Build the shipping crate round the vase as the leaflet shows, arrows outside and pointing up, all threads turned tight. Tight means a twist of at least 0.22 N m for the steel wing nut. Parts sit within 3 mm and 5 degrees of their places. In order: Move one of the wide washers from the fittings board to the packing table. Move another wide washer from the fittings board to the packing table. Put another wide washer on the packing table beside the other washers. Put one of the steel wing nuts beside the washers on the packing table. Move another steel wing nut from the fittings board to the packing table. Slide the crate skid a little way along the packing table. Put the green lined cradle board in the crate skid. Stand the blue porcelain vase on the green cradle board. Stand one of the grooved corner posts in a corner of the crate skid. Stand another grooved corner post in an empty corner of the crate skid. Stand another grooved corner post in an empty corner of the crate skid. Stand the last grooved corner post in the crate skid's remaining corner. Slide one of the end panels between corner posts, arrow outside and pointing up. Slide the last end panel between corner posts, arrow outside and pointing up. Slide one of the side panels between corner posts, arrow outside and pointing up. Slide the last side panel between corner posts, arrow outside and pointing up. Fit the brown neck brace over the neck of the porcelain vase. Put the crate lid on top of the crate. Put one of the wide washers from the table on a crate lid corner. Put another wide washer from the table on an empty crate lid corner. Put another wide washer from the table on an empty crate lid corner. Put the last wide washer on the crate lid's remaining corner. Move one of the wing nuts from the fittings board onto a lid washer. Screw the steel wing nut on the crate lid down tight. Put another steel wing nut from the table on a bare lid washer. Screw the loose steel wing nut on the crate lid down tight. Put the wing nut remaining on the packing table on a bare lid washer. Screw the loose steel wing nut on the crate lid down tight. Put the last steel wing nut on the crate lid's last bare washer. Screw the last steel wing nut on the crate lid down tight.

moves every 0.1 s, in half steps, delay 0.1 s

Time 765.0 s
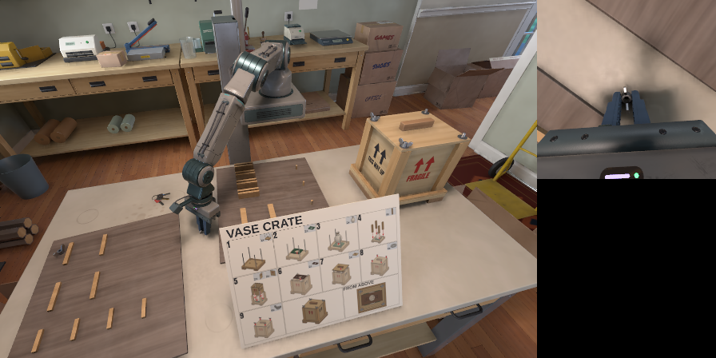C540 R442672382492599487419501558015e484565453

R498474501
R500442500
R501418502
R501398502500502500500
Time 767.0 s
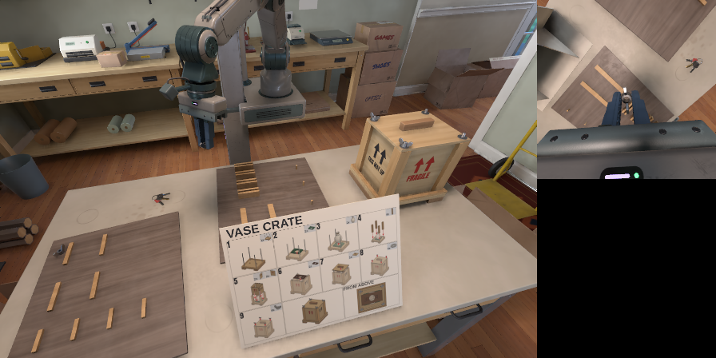C540 R460591389493599487413501549015e499514474

R604498541500482500500
R604500541502482499500
R603500540502482499500
R602500542500482500500
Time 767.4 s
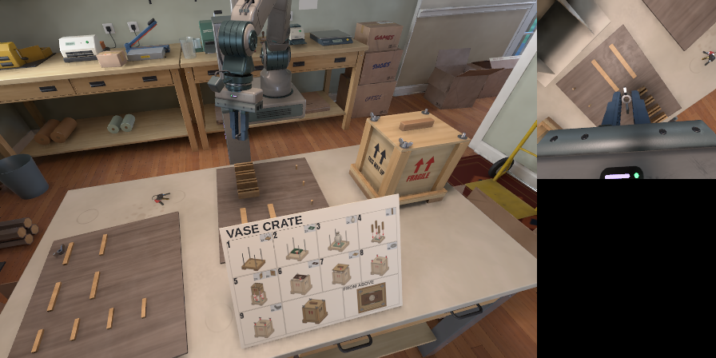C540 R484591398495599486407501536015e512502487

R605500543500482500500
R604500541500482500500
R600500539502482499500
R601500541502482499500
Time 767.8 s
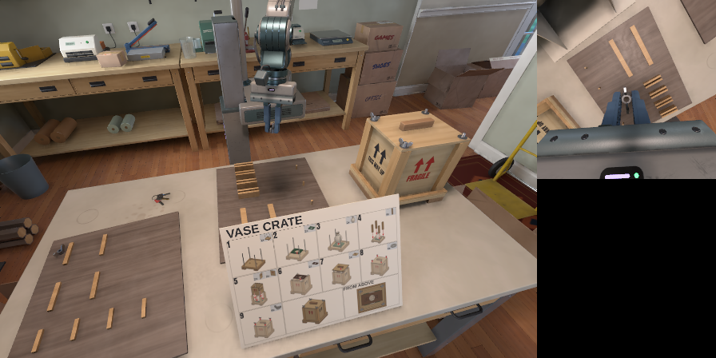C540 R506591407497599485403500523015e519496496

R604500541500482500500
R606500542500482500500
R603498540500482500500e517486532
R601500541500482500500e515488528
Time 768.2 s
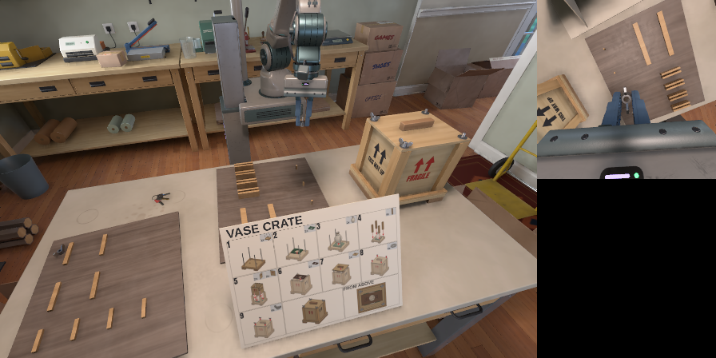C540 R526591415498599485401500512015e523494502

R602500542502482499500
R604500541502482499500
R603498540500482500500
R604500541500482500500
